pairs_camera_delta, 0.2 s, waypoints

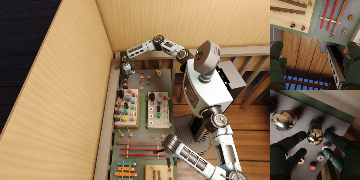R -65 -163 1601, 12 51 85, -33 -79 52, 31, tips 19 -23 131, 19 24 131, -19 24 131, -19 -25 131. L 195 365 995, 12 51 85, -19 -83 53, 112, tips 19 66 131, 19 -66 131, -19 -66 131, -19 66 131. Base. Camera 2176, -12 -51 -85

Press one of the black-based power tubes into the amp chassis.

R: position x=+1 y=+2 z=+2 rotation rx=+0.0 ry=-0.1 rz=+0.0 grip=-7 thumb thumb_x=+0 thumb_y=+3 thumb_z=+0 index index_x=+0 index_y=-5 index_z=+0 middle middle_x=+0 middle_y=-4 middle_z=+0 ring ring_x=+0 ring_y=+4 ring_z=+0 | L: position x=+1 y=+0 z=+0 | base forward=-1 left=+0 turn_left=+0.0
